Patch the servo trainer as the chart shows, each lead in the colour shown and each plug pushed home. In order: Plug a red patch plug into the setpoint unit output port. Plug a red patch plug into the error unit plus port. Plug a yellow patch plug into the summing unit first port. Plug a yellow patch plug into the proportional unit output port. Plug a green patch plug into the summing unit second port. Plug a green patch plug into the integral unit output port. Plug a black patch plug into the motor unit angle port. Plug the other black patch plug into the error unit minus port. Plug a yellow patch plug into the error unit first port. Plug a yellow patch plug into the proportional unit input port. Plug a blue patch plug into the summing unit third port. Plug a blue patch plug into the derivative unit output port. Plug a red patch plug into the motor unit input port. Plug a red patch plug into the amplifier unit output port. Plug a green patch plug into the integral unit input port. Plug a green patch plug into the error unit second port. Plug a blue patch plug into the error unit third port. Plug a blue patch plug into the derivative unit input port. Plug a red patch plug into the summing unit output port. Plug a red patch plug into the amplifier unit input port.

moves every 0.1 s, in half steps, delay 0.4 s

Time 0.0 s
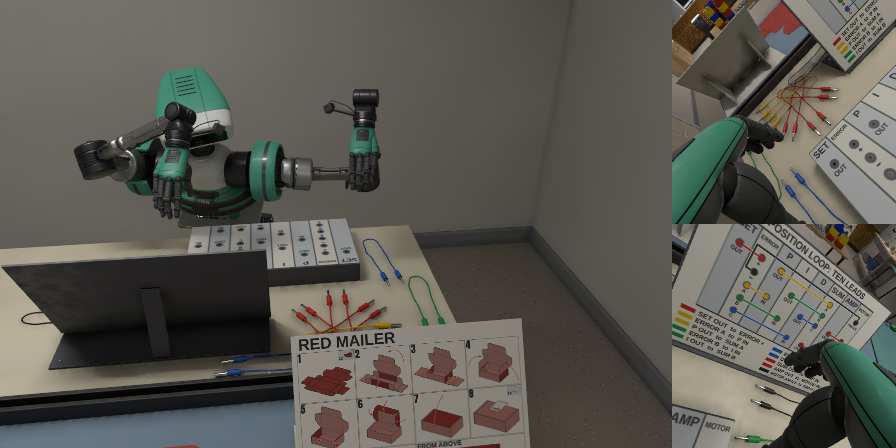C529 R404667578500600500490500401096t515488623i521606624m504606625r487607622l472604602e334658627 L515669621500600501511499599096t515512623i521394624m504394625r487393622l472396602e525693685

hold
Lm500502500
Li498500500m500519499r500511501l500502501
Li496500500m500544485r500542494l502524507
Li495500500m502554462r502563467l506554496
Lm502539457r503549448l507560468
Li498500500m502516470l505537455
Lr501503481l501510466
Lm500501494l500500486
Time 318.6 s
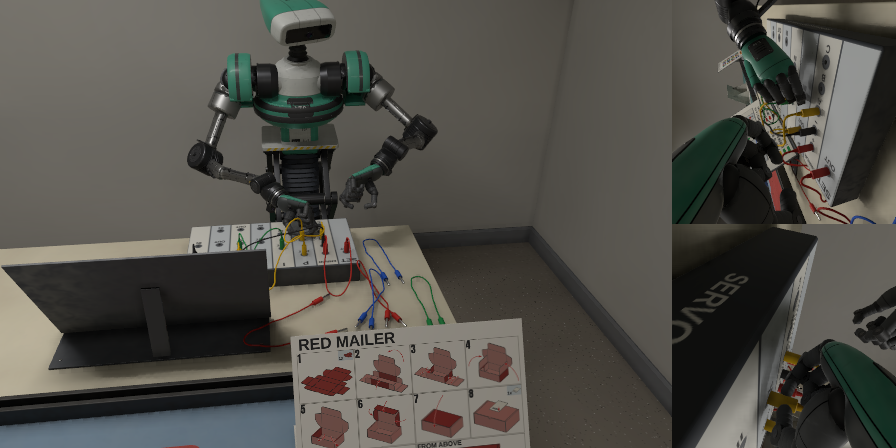C529 R476716620511547413599501513002t515534606i518557609m506545562r490543556l478542551e389694717 L517696625496565424600500495017t517475606i517431607m507456574r490459566l479461559e574676734

R497484527t500494501i499507499m500499502r500499501l500499501e492510520 L507480501500498500500
R495478534t501493500i499509499m500499505r500499502e488508522 L506482503
R495462528500502500500t502497500m500500506r500498506l501498505e489504514 L506482503499496501500
R498446517501504499500m500500506r500499504l501499504 L506482503
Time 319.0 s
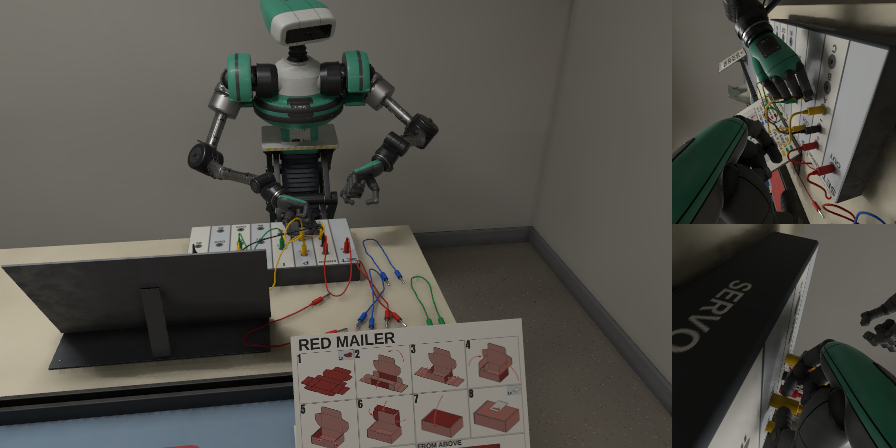C529 R476716622511548413599501513006t515531607i518559609m506545562r490543556l478542551e389696719 L518692626496565424600500495018t517476606i517430607m507456574r490459566l479461559e575674734

R500436503506512497500m500500506l501499506 L509484503500496500500
R501434493511522500500m500499505r500498503 L509482503500494500500
R501444490514530500500i500499500r500498503l500499503 L509484503500494500500
R501458493517532500500r500499503 L509484503499494499500
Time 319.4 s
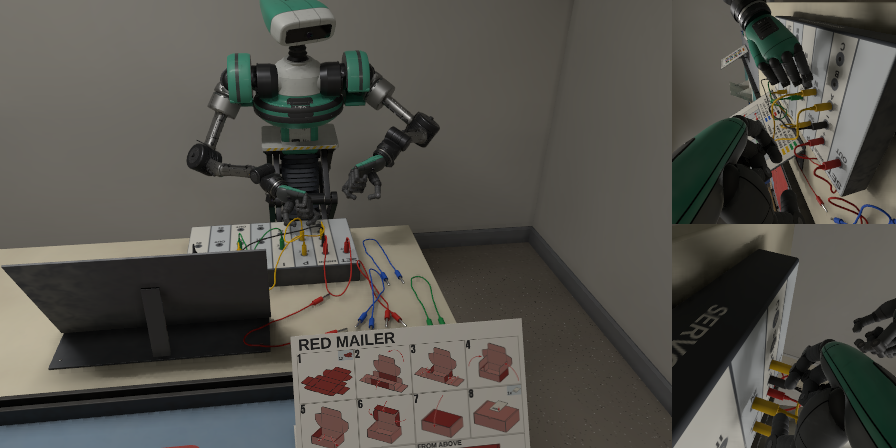C529 R475710627511547413599501513015t516526607i517568608m506545568r490541560l478540554e387697722 L520689626498565424600500497018t517476606i517430607m507456574r490459566l479461559e576673734

R501468493516534498500l500500501 L509486503499494499500
R501472493516534498500 L509486503499494501500
R500474494517534497500r500501501 L509486503499494501500
R501474496517534497500r500501501e546488475 L509486503500492500500
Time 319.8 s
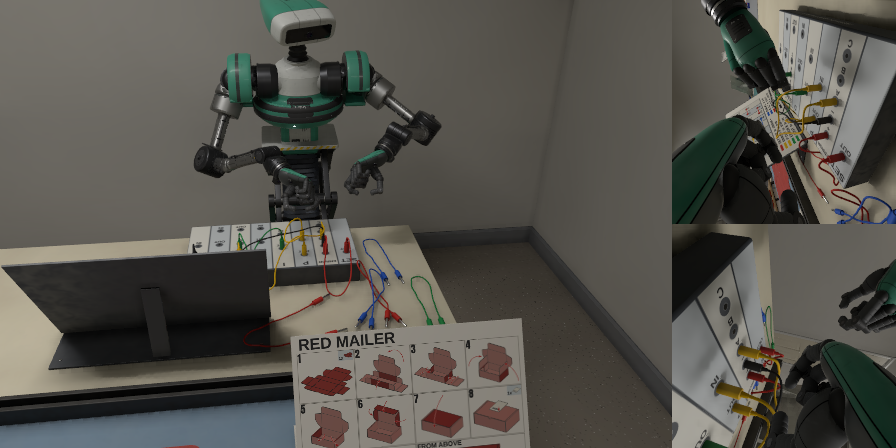C529 R474698626497555416600499496014t517526607i517568608m506544574r490539564l479539559e393698719 L522685626501565424600500501018t517476606i517430607m507456574r490459566l479461559e578672735

R501478496515534495500e533480468 L509484503499492499500
R501478493515534492500e523472464 L509486503497494500500
R501478493515534492500e520468461 L510486504499494501500
R501478493515532492500e520466461 L510486504500494500500
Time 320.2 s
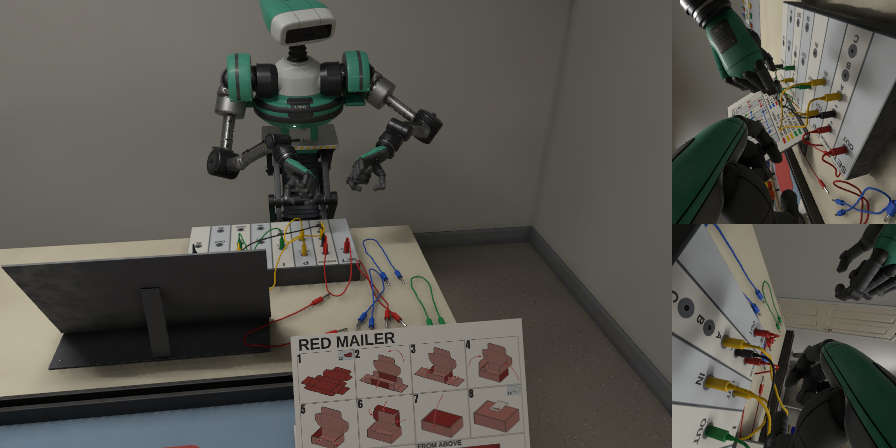C529 R474692625478565427596499471014t517526607i517567608m506544574r490540565l478539560e405698716 L523682627504564423600500505018t517476606i517430607m507456574r490459566l479461559e579671736

R501480493514532491500e519466463 L510488504499494499500
R500480492512534490500e517466464 L510488504499494499500
R501480493512534490500e517464467 L511488503500494500500
R501480493512534490500e518462470 L511488503500492500500
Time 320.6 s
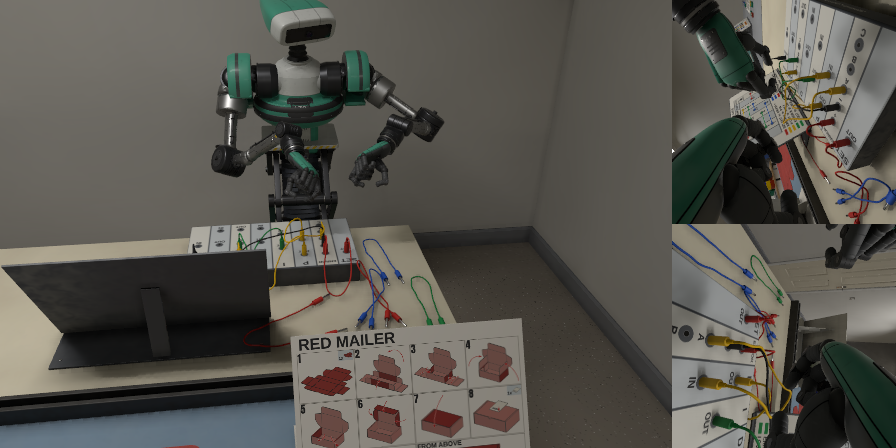C529 R473688624465573442585499448014t517526607i517567608m506544574r490540566l478539560e411693709 L526679628508564423599501511018t517476606i517430607m507456574r490459566l479461559e580670737

R500482492511532488500e515462473 L510488504497492500500
R498484493512532487500e513464474 L511488505497494500500
R498484493511534486500e512464476 L513488504500494500500
R500484492508534486500e512464478 L513488504500494500500
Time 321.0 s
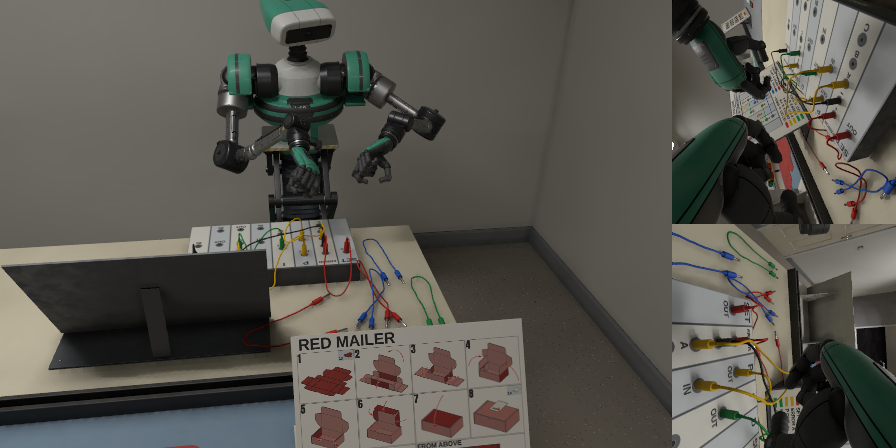C529 R473684623458581459570499428014t517526607i517567608m506544574r490540566l478539560e415686701 L528677628512563423599500515018t517476606i517430607m507456574r490459566l479461559e581669738

R501484490508532486500e511464480 L513488504499494499500
R500484492507532484500e509464481 L513490504499494499500
R500486492505534486500e508468483 L513490504500492500500
R498486490504534484500e508468486 L513490504499492501500
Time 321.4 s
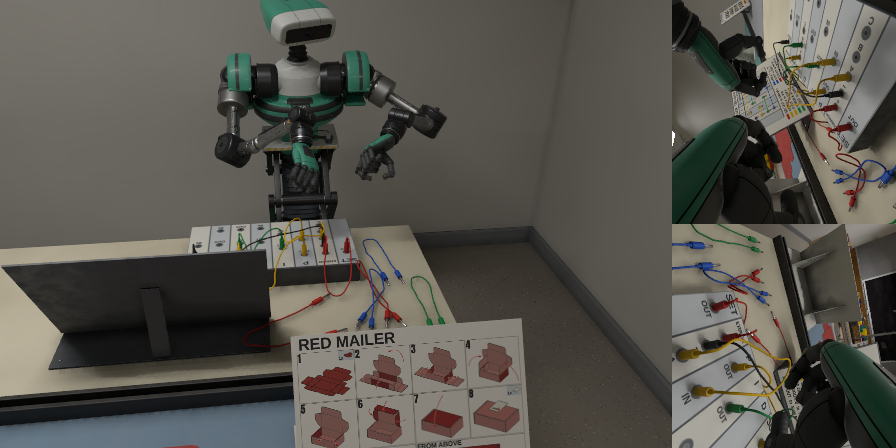C529 R473681622459588476550500413014t517526607i517567608m506544574r490540566l478539560e418678696 L531675629516563424598500520018t517476606i517430607m507456574r490459566l479461559e583668739

R500488492504534484500e507470487 L513492504499494501500
R500486492504534484500e507468487 L514490505499494499500
R500490492502532483500e507474490 L514492505499494499500
R500488489500532483500e511480494 L513490504499494499500
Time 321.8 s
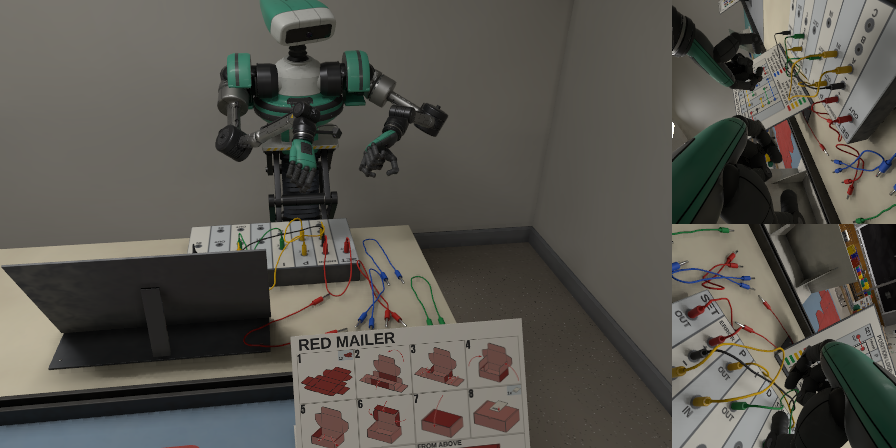C529 R473678620466593491524499403014t517526607i517567608m506544574r490540566l478539560e420669691 L534672630520562424597500526018t517476606i517430607m507456574r490459566l479461559e584666741

R500490489500534483500e517486497 L514492505500494500500
R501492490500534483500 L514494505500494500500
R500492489498534484500 L516494504499492499500
R500490489495534485500 L516492504499492499500
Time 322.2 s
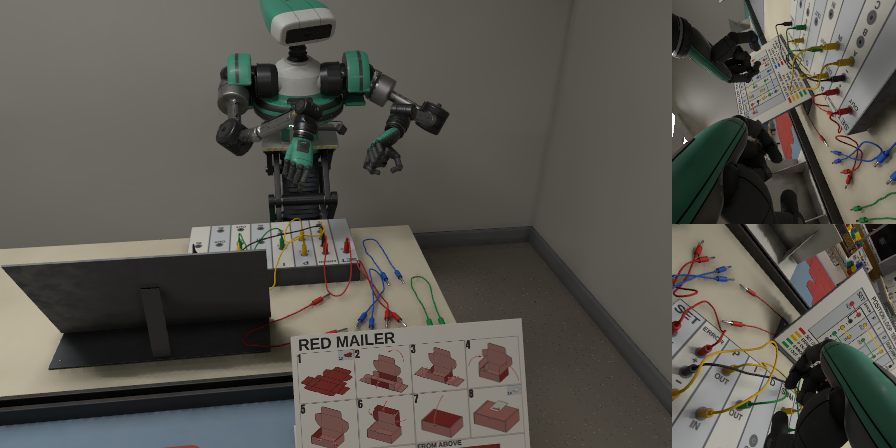C529 R474676619475597499503500400014t517526607i517567608m506544574r490540566l478539560e421664689 L537670631523561424596500529018t517476606i517430607m507456574r490459566l479461559e585666743

R498492490495534485500 L516492507500494500500
R500494492495532485500 L516492507500494500500
R501496490492532485500e506488497 L517494505499494499500
R500496489492534485500e501484496 L516494504497494500500
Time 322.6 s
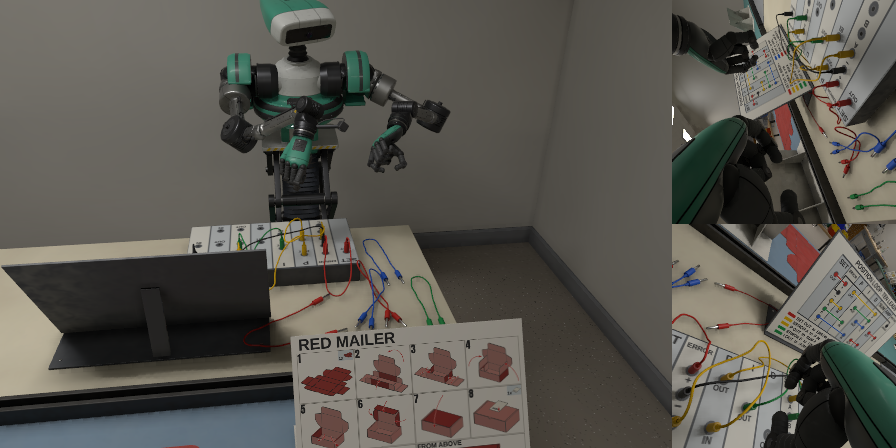C529 R474675617487599503477500403014t517526607i517567608m506544574r490540566l478539560e425661689 L540669632527560425594500534018t517476606i517430607m507456574r490459566l479461559e586665744

R500496489491534486500e501482496 L516494504497494500500
R500496489491532489500e501482496 L514496505500494500500
R500498494494520492500 L510496504500496500500
hold
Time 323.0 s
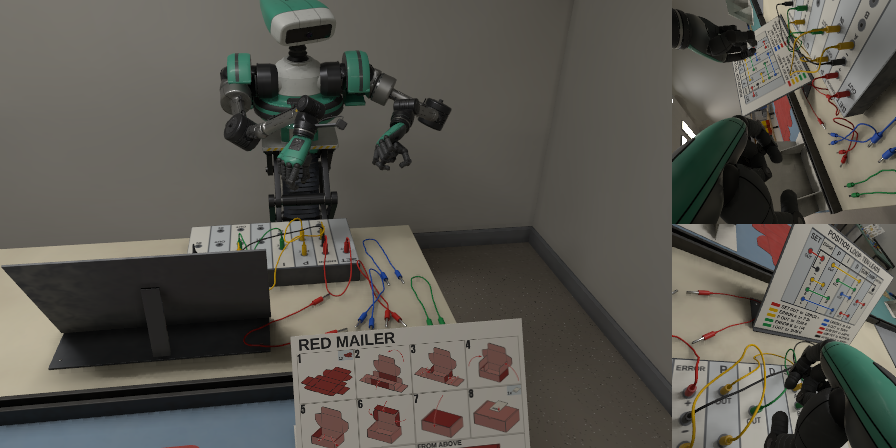C529 R475674614499600500454500411014t517526607i517567608m506544574r490540566l478539560e428660689 L544668633531560426592500538018t517476606i517430607m507456574r490459566l479461559e588663746

hold
hold
R500498494496514496500e501490499 L506498503500496500500
R501498490493526490500e503482497 L513496504500494500500
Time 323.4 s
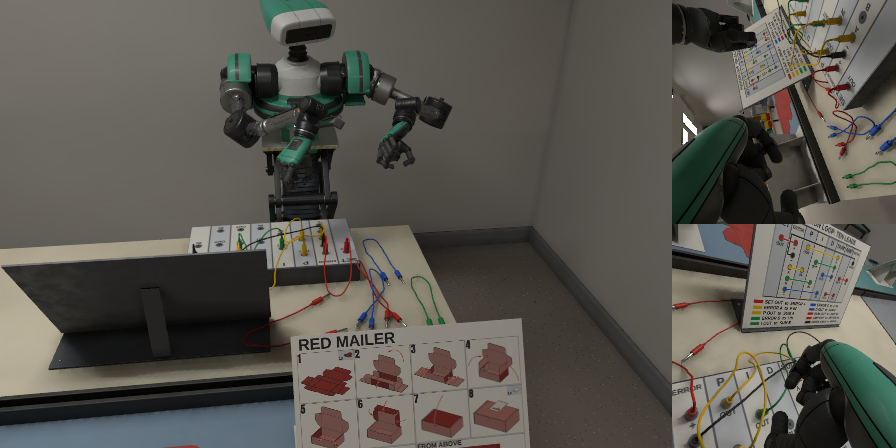C529 R475673612506600494439500421014t517526607i517567608m506544574r490540566l478539560e428657688 L547667634533559427591500541018t517476606i517430607m507456574r490459566l479461559e589662748

R501498490493526490500e503484497 L514496505499496499500
R500498494494520492500e504490498 L510496504499496499500
R500500497 L504498501
hold
hold
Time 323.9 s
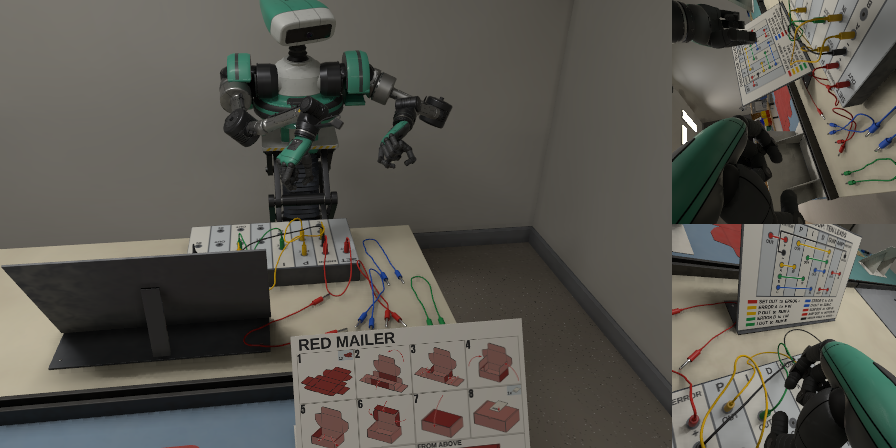C529 R475673611510599490430500429014t517526607i517567608m506544574r490540566l478539560e429654687 L548667634535559428590500544018t517476606i517430607m507456574r490459566l479461559e589661749

hold
hold
B499503499
B498509496
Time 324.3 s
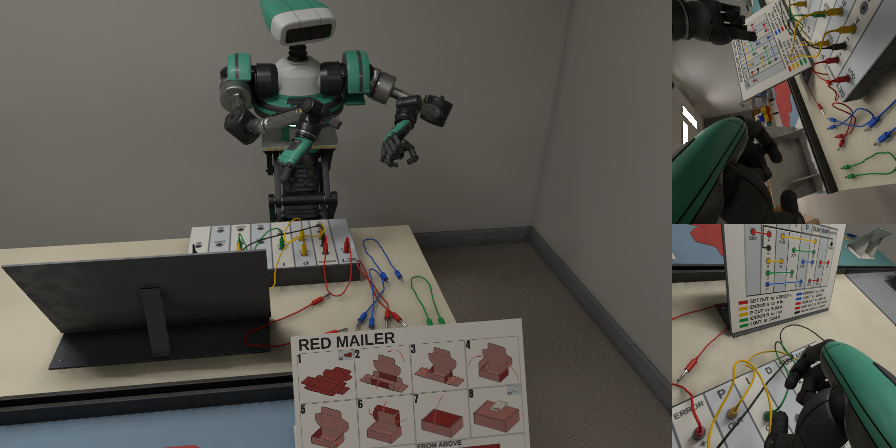C529 R475673610512598487425500434014t517526607i517567608m506544574r490540566l478539560e429654687 L549666634537559428589500545018t517476606i517430607m507456574r490459566l479461559e589661750

L503500503 B496516492
B495522490
B493528487
B492534485
B491539482
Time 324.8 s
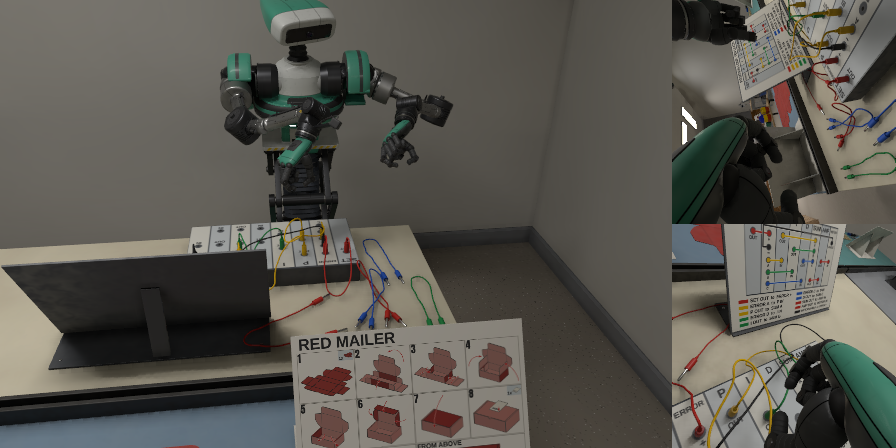C529 R476673610512598487425501434014t517526607i517567608m506544574r490540566l478539560e431654689 L550666634536559427590500544018t517476606i517430607m507456574r490459566l479461559e593661749

B490543480
B489546478
B488549478
B488551477
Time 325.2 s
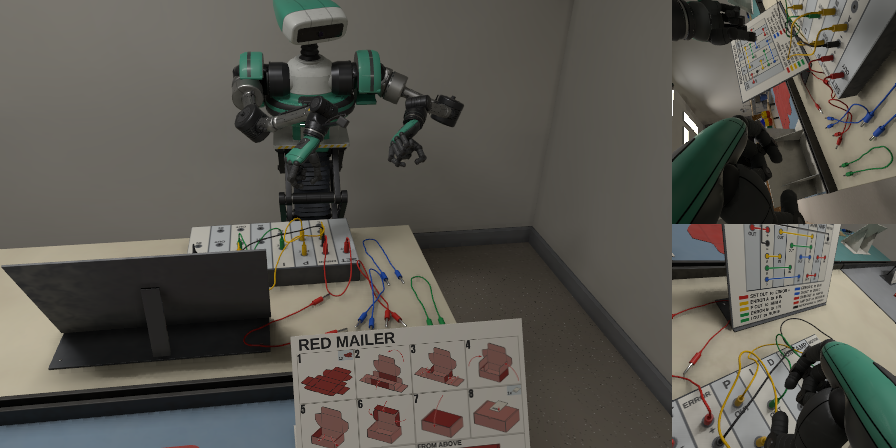C529 R481673614511599487423500437014t517526607i517567608m506544574r490540566l478539560e438654694 L556666636534559426591500541018t517476606i517430607m507456574r490459566l479461559e601661749

B488552476
B488552476
B488552476
B489550477
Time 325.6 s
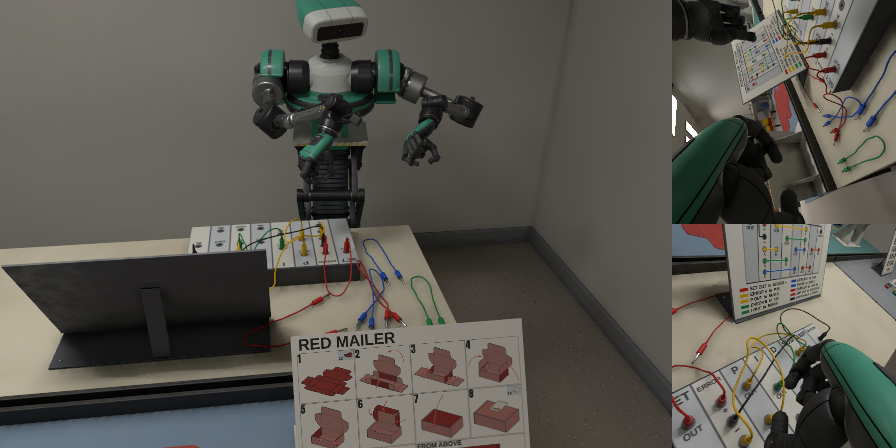C529 R490673620510599486419500441014t517526607i517567608m506544574r490540566l478539560e452654702 L566666637529559424593500536018t517476606i517430607m507456574r490459566l479461559e618661747

B489547479
B490543480
B491539482
B492534484
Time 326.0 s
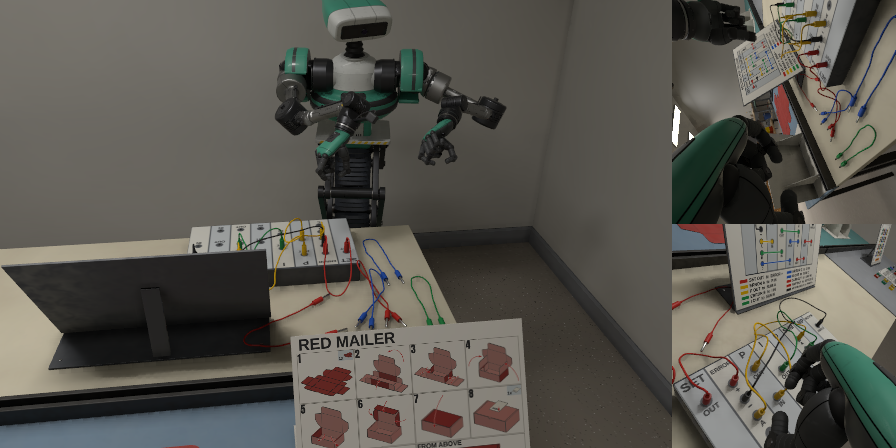C529 R502673627509599485415500448014t517526607i517567608m506544574r490540566l478539560e472654712 L579666638523559422596500528018t517476606i517430607m507456574r490459566l479461559e642661743

B492529487
B494523489
B496517492
B498510496
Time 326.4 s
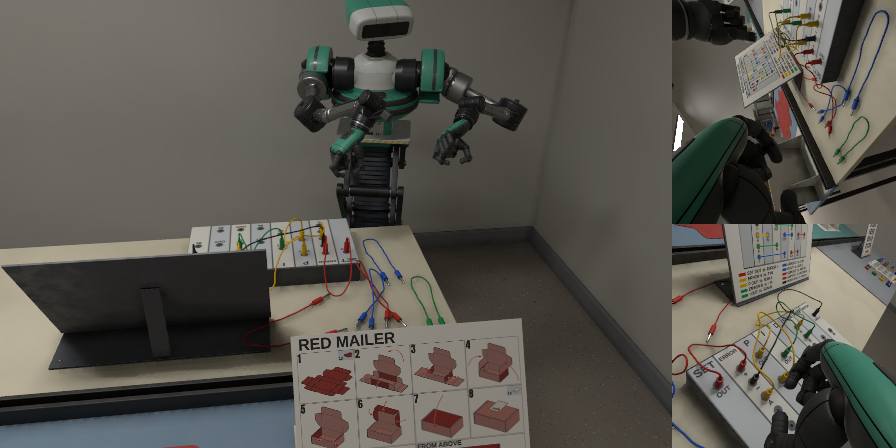C529 R510673631508599485412500453014t517526607i517567608m506544574r490540566l478539560e483654717 L588666637519559421597500523018t517476606i517430607m507456574r490459566l479461559e653661740

B499505498
B502508496
B506517492
B510528487
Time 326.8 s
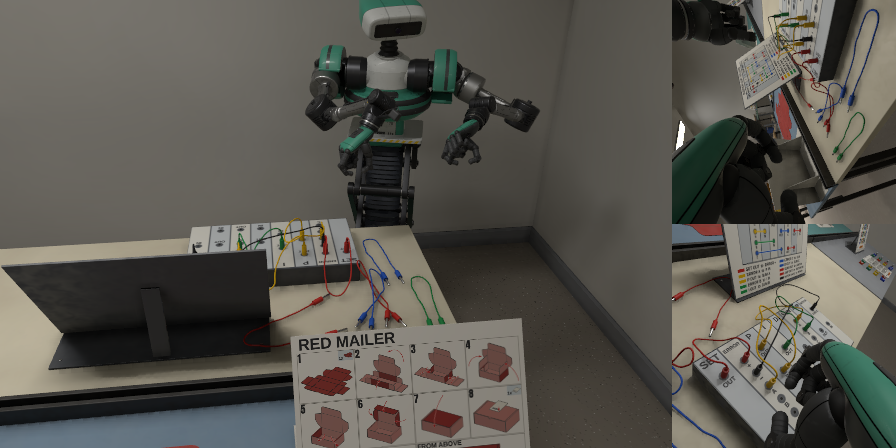C529 R515673633508599485410500455014t517526607i517567608m506544574r490540566l478539560e491654720 L593666637516559421598500520018t517476606i517430607m507456574r490459566l479461559e662661738

B513538483
B517547478
B520554475
B521559472
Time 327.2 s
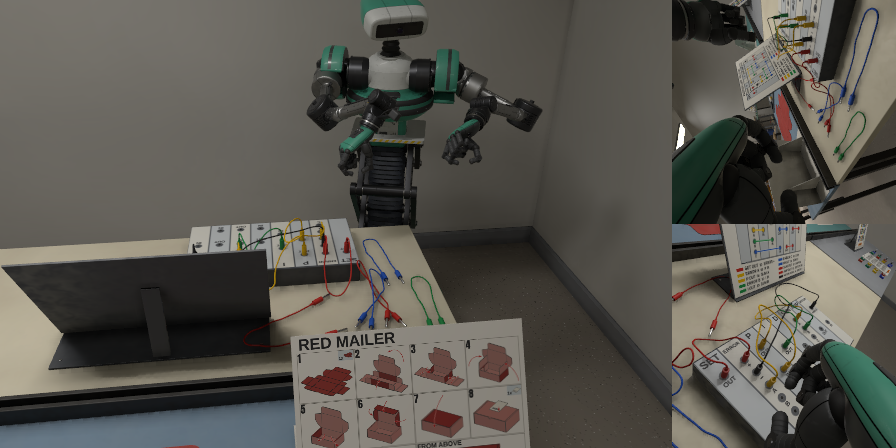C529 R516673632508598484410501457014t517526607i517567608m506544574r490540566l478539560e496654718 L594666635515558420598500518018t517476606i517430607m507456574r490459566l479461559e668661732

B522561470
B523563470
B523563471
B521560472
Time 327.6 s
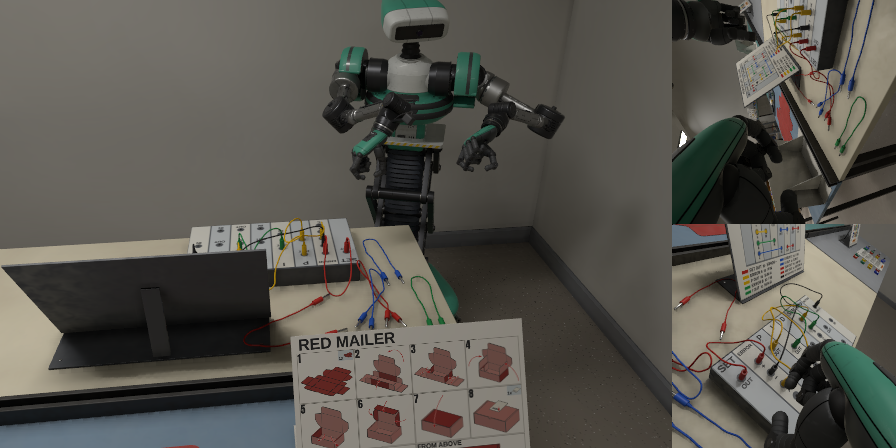C529 R525673625507598484407500462014t517526607i517567608m506544574r490540566l478539560e507654713 L603666623510559420599500513018t517476606i517430607m507456574r490459566l479461559e679661718

B519554474
B517548477
B514540481
B510530486
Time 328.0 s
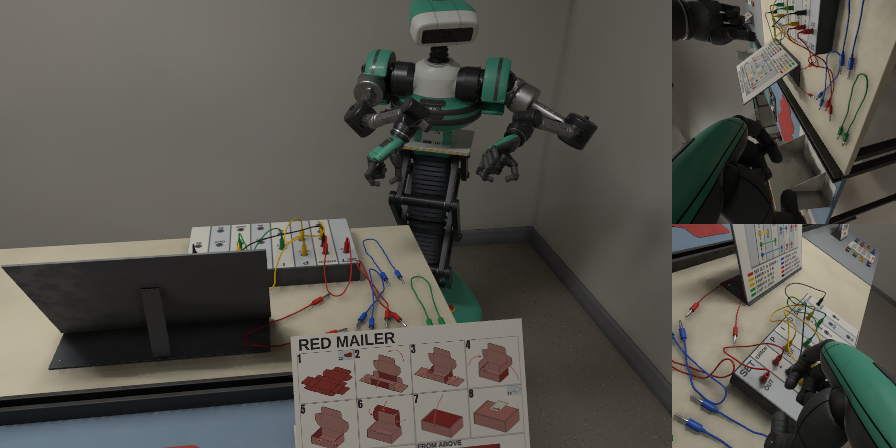C529 R535673614505599484404500471014t517526607i517567608m506544574r490540566l478539560e525654703 L612666605503559419600500504018t517476606i517430607m507456574r490459566l479461559e697661693

B507519491
hold
hold
hold
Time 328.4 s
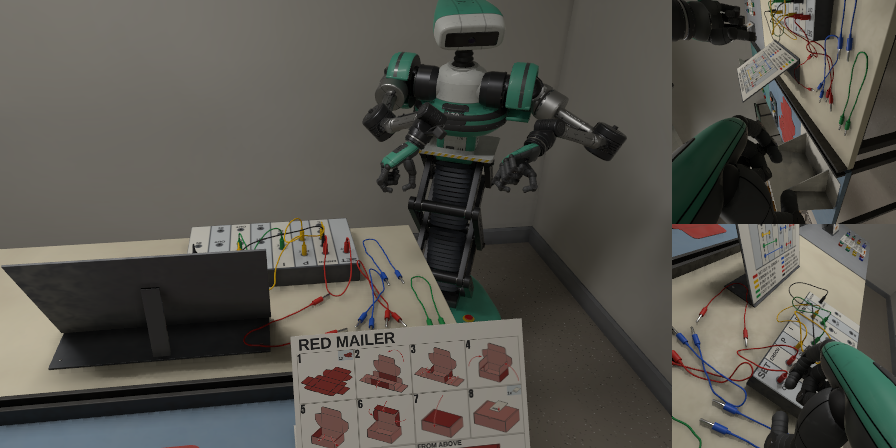C529 R542673604504599484403500477014t517526607i517567608m506544574r490540566l478539560e538654695 L619667590497559419600500497018t517476606i517430607m507456574r490459566l479461559e709661673

hold
hold
hold
hold
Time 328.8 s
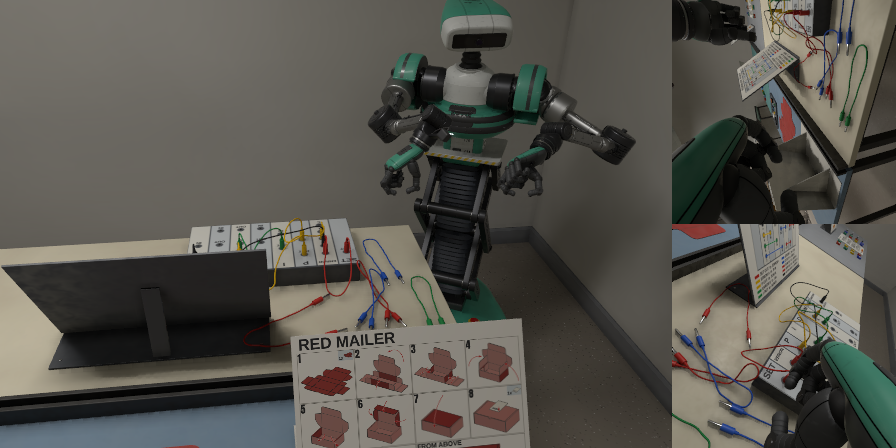C529 R543673602504599483402500479014t517526607i517567608m506544574r490540566l478539560e541654693 L619666587496559419600500495018t517476606i517430607m507456574r490459566l479461559e711661668

hold
hold
hold
hold
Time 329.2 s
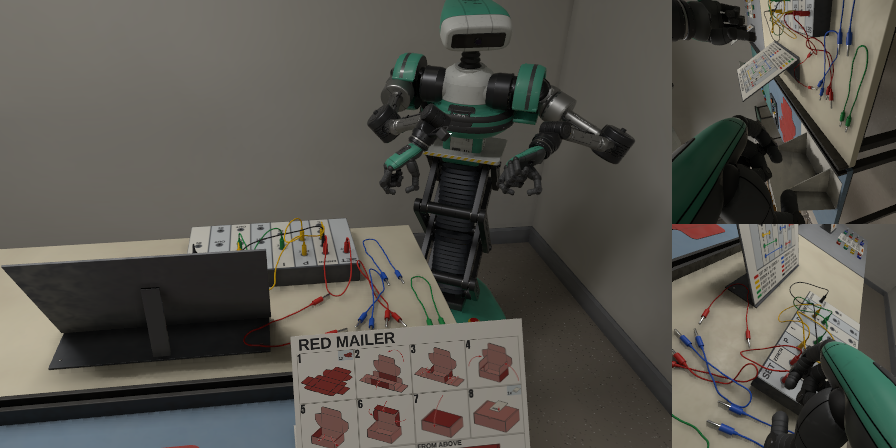C529 R543673602504599483402500479014t517526607i517567608m506544574r490540566l478539560e541654692 L620667587496559419600500495018t517476606i517430607m507456574r490459566l479461559e711661668

R501520499496500499500
R503542497491498497500
R504568496487498499500
R506586497483498498500
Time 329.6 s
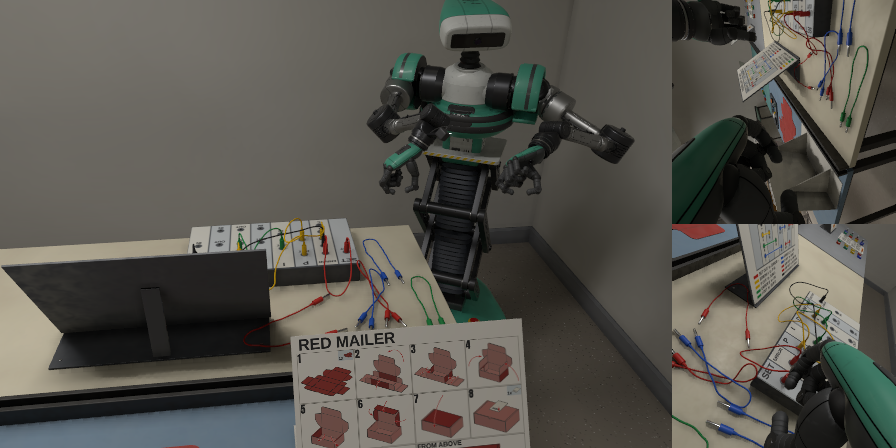C529 R543673602504599483402500479014t517526607i517567608m506544574r490540566l478539560e541654693 L619666587496559419600500495018t517476606i517430607m507456574r490459566l479461559e711661668

R506596497482498496500
R504596496480498495500
R506596497480496495500e488556536
R504598498483496495500e487550537
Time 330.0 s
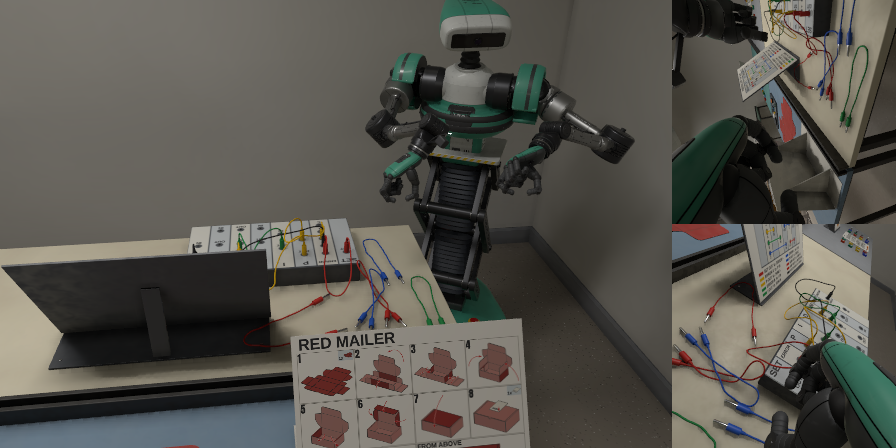C529 R543681601505597478403500478014t517526607i517567608m506544574r490540566l478539560e539660695 L619666587496559419600500495018t517476606i517430607m507456574r490459566l479460559e711661668

R501596499481498493500e491548536
R501594499481498493500e497546535
R500576500484498496500e499534530
R501554501489498497500
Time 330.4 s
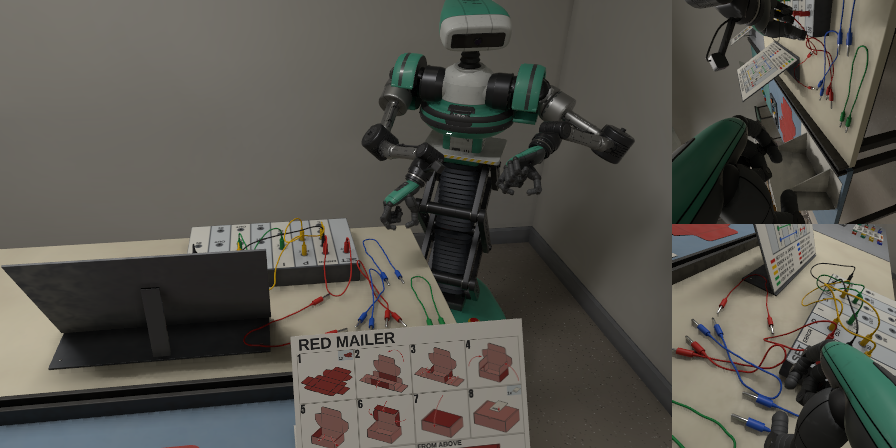C529 R545702600508593465403500476014t517526607i517567608m506544574r490540566l478539560e537674702 L619666587496559419600500495018t517476606i517430607m507456574r490459566l479461559e711661668

R501528501
R500510500497500500500
hold
hold
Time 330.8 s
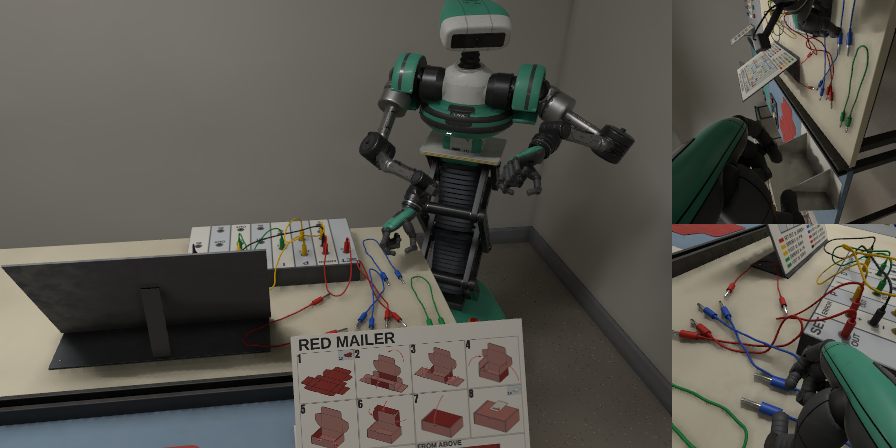C529 R545722599513588454404500474014t517526607i517567608m506544574r490540566l478539560e536683710 L619666587496559419600500495018t517476606i517430607m507456574r490459566l479461559e711661668

R500508497500500497500
R498518493503502494500
R495528490503504491500
R495532487503502491500
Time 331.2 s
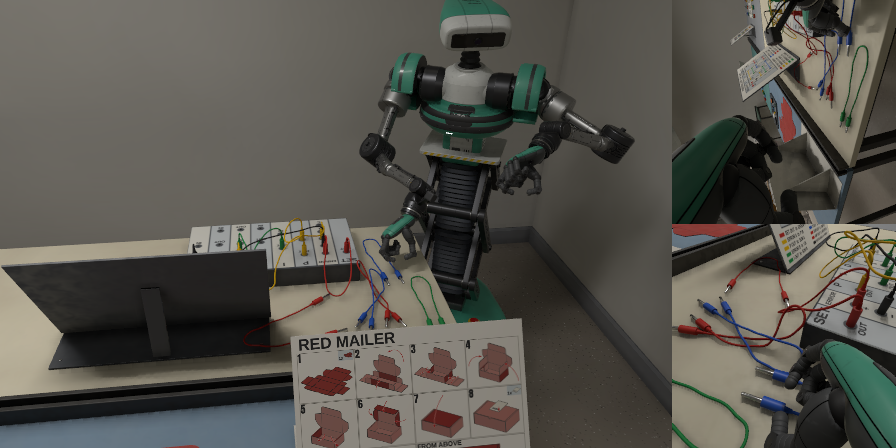C529 R545725599513587452404500473014t517526607i517567608m506544574r490540566l478539560e536684710 L619666587496559419600500495018t517476606i517430607m507456574r490459566l479461559e711661668

R497530492501502493500
R500520497
R499518501
R499516501
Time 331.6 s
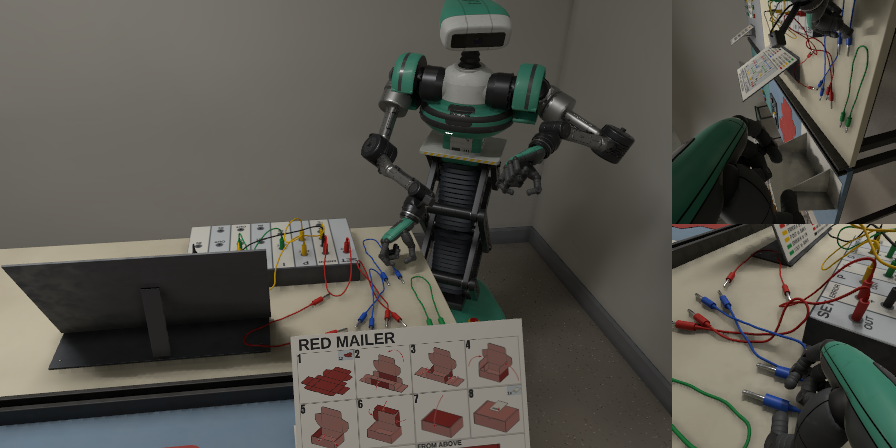C529 R545728598516587453403504475014t517526607i517567608m506544574r490540566l478539560e538684709 L619666587496559419600500495018t517476606i517430607m507456574r490459566l479461559e711661668

R500514500i500501500
R500510500
hold
hold
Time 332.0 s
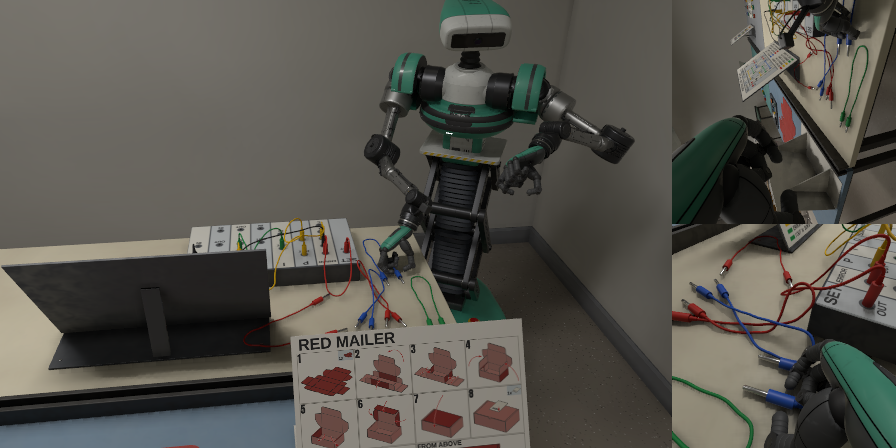C529 R545734597518586453403507475014t517526607i517567608m506544574r490540566l478539560e540684708 L619666587496559419600500495018t517476606i517430607m507456574r490459566l479460559e711661668

Ri499501501
Rr500500501
Rt501503500i500499501
Rt500505500i500496501
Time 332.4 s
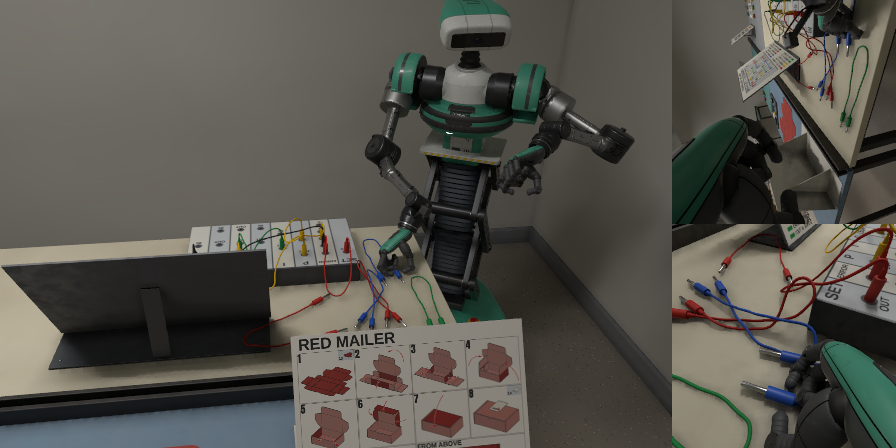C529 R545735597518586453403507475014t517526607i518567607m506544574r490540566l478539560e541684708 L619666587496559419600500495018t517476606i517430607m507456574r490459566l479461559e711661668

R501504501t500505500
Ri500496501
Ri500496501
Rt500501500i500496501
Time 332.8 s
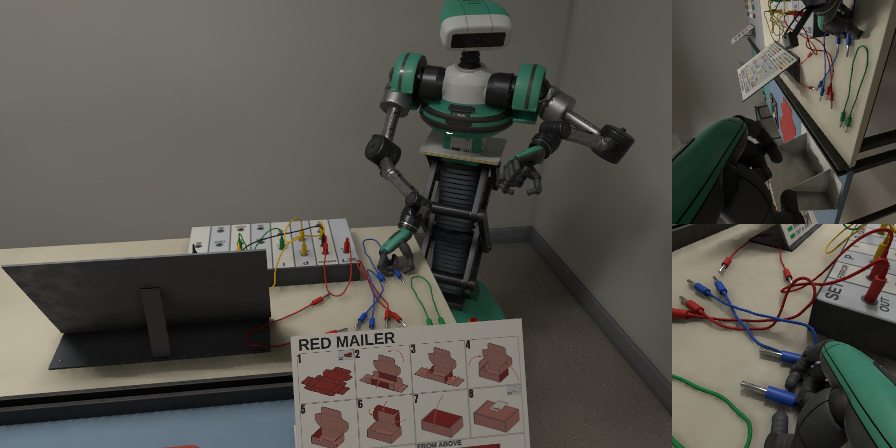C529 R545735597518586453403506475013t517527607i518567607m506544574r490540566l478539560e541684708 L619666587496559419600500495018t517476606i517430607m507456574r490459566l479461559e711661668

Rt500502500i500496501
Rt500503499i500495500
Rt500500499i500499500
Rt501506497i501494497m500500499r500500498l501500499
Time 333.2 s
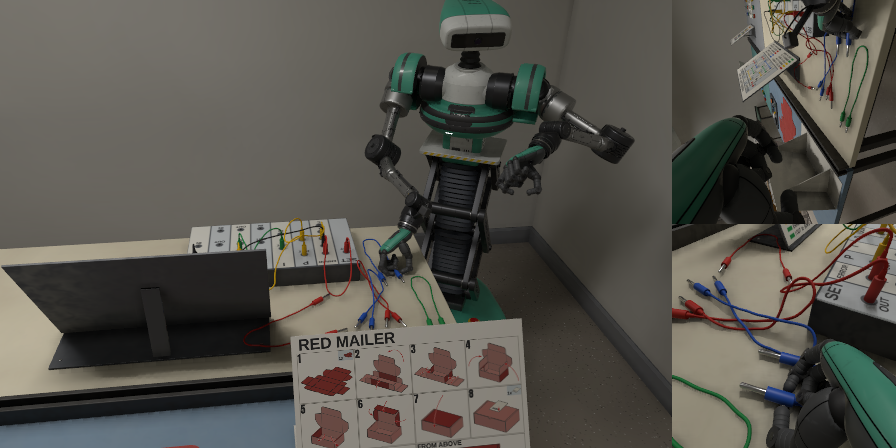C529 R545735597518586453403506476005t517532607i518562607m506544574r490540566l478539560e540684708 L619666587496559419600500495018t517476606i517430607m507456574r490459566l479460559e711661668

R503502500t502513493i503488493m500500497r500500497l501500497
R503496500t503518490i504484490r500500497
R500488500m500500497r500500497l501500497
R500474500502496504500t502514493i500488493m500500497r500500497
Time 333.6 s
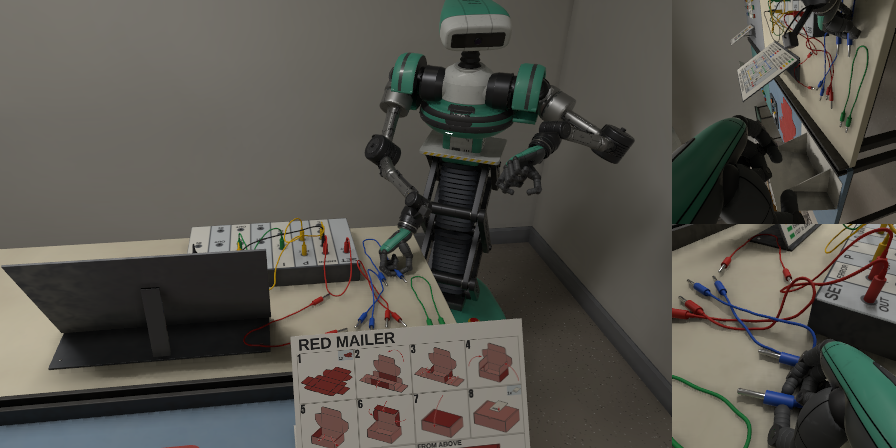C529 R545735597518586453403507476003t517533607i518558608m506544574r490540566l478539560e540684708 L619666587496559419600500495018t517476606i517430607m507456574r490459566l479461559e711661668

R500458500505490510500t501508496i502492496m500500497r500500497l500500498
R500440503510482515500t501507497i502493497m500500497r500500497l500500498e477480492
R500424503516476515500m500500497r500500497l500500498e470470488
R502414504519472512500t501509496i501492496m500500497r500501497l500501498e473464485
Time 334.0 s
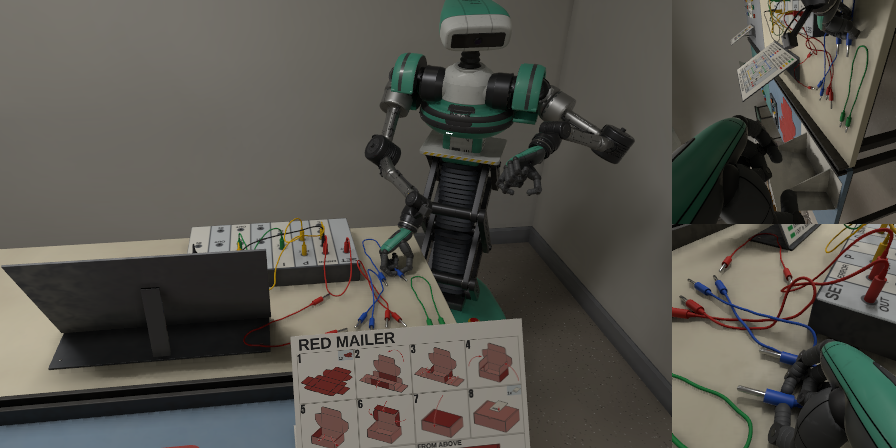C529 R545734597518586453403507475001t518535606i518557607m506544571r490540563l479539557e540684708 L619666587496559419600500495018t517476606i517430607m507456574r490459566l479461559e711661668

R503412506522472512500t501510495i501490495m500500497l500501498e478462482
R506408508523470511500t501512493i501489493e482458481
R507410510523470511500t502514492i502487492m500501498r499501499l500501499e484456479
R507408510520470514500t502516491i502486491e488452478
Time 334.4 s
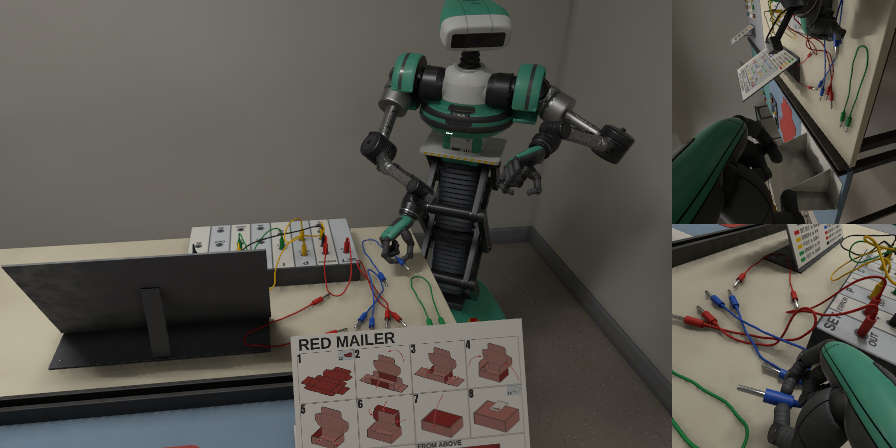C529 R545723597515591461407500464001t518534606i520557608m506544567r490540559l479539554e536680707 L619666587496559419600500495018t517476606i517430607m507456574r490459566l479460559e711661668

R506410511519472515500t502514492i503487492r500501499l500501499e492450479
R506408511519472515500t501512494i502489494r500501499l500501499
R509410511519470515500t500507496i501493496
R509410511519470518500r500501499
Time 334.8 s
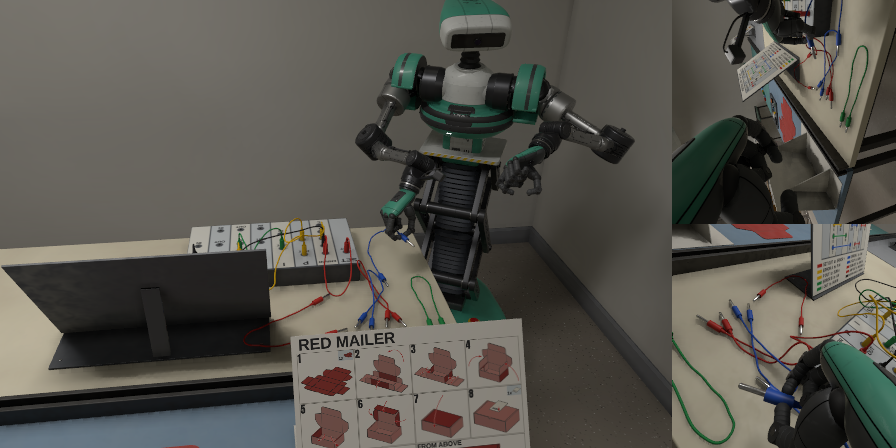C529 R546704600514597479416500445001t518535606i518557607m506544563r490541557l479541552e532672703 L619666587496559419600500495018t517476606i517430607m507456574r490459566l479461559e711661668

R507410510516472518500
R507410507515472519500
R506410505513470521500
R503414506513470521500
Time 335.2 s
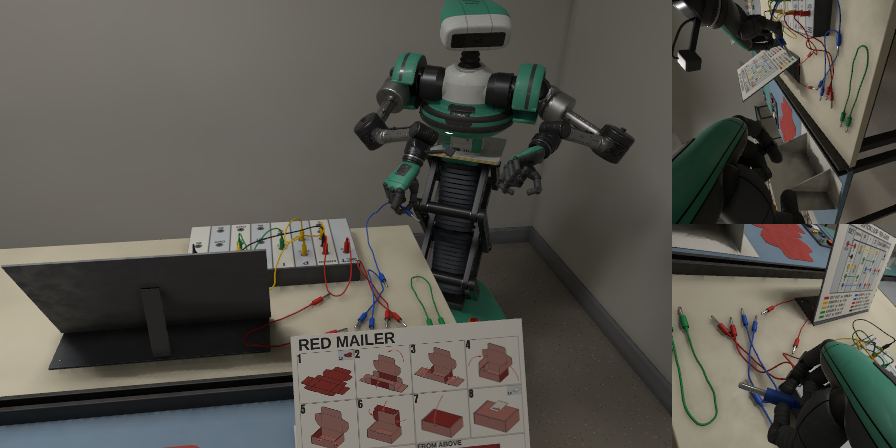C529 R547682603504600496432500427001t518534606i518557607m506545563r490542556l478542551e531658698 L619666587496559419600500495018t517476606i517430607m507456574r490459566l479461559e711661668

R502422504512472522500
R501438501511472521500
R501452501509472522500
R503458500508470524500e500468500
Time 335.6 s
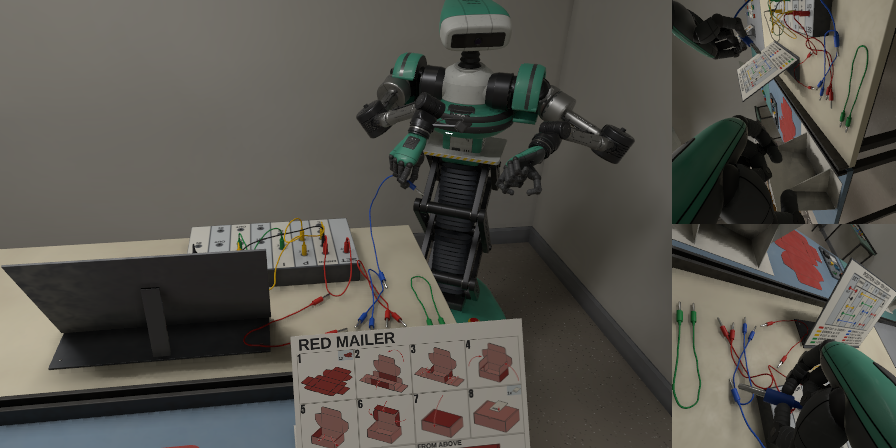C529 R548666604491599505446500416001t518534606i518557607m506545563r490543556l478542551e532649695 L619666587496559419600500495018t517476606i517430607m507456574r490459566l479460559e711661668

R501460499506470522500e497468500
R500462500505472524500
R500464500503472523500 L497500503
R500462500502472524500 L490502513499506501500
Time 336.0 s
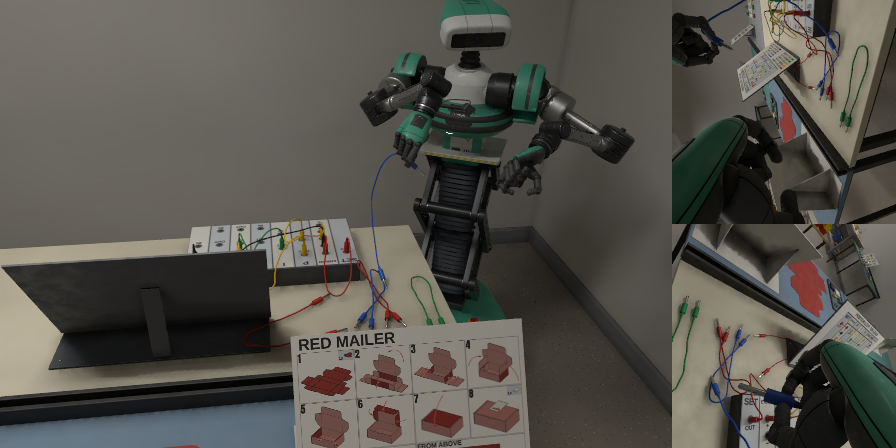C529 R547651605471595510468500405001t518534606i518557607m506545563r490543556l478542551e534638693 L619666587496559419600500495018t517476606i517430607m507456574r490459566l479461559e711661668

R501462501502472524500 L477506528499514501500
R501460501499470524500 L463510542496522502500
R500462503499470524500 L452514554496528502500
R500462503498472523500 L449518557496530502500
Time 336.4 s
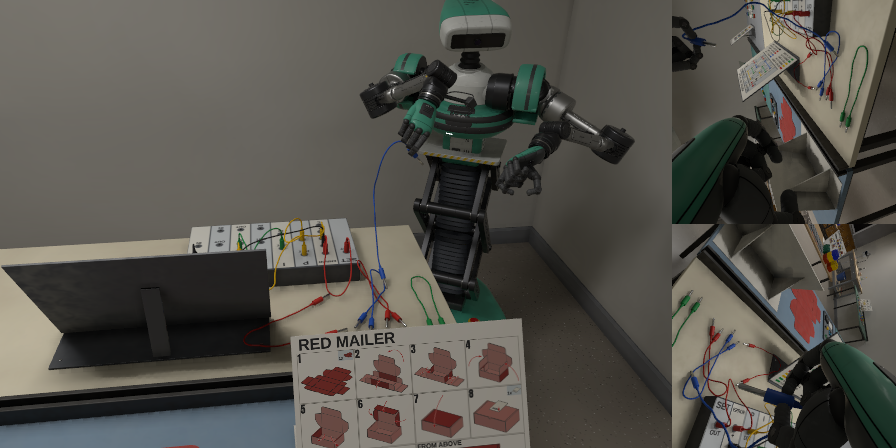C529 R547643605455589506486500401001t518534606i518557607m506545563r490543556l478542551e534634693 L619666587496559419600500495018t517476606i517430607m507456574r490459566l479461559e711661668

R500460503498472523500 L448516552496530504500
R502454507496474521500 L448516550496530504500
R506446514496478518500 L448516547494532503500
R506440520496480516500 L449518545494532503500
